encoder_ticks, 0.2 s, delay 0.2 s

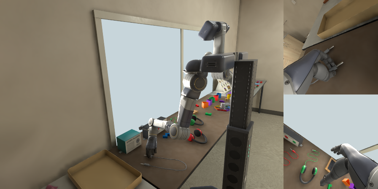R joints 93 74 -46 122 84 -101 20, 348 -363 1229, 0 0 -100, 100 0 0, 96, tips 15 -12 123, 21 106 124, 4 106 125, -13 107 122, -28 104 102. L joints 55 21 -80 71 -5 -102 136, 364 309 775, 1 0 -100, 44 -90 1, 10, tips 15 -32 125, 24 -57 125, 6 -57 125, -10 -40 63, -21 -39 56. Torso joints 702. Base. Camera -293 1020 1489, 68 -69 -25, -72 -69 -7
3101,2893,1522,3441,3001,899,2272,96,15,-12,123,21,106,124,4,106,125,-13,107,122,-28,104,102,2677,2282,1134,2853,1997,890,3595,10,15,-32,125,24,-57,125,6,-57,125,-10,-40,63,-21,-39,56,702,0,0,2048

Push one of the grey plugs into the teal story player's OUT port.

3099,2894,1522,3441,3002,899,2273,96,15,-12,123,21,106,124,4,106,125,-13,107,122,-28,104,102,2673,2282,1135,2846,1998,891,3597,0,17,-51,118,22,-48,122,5,-48,122,-10,-41,57,-21,-39,52,702,0,0,2048
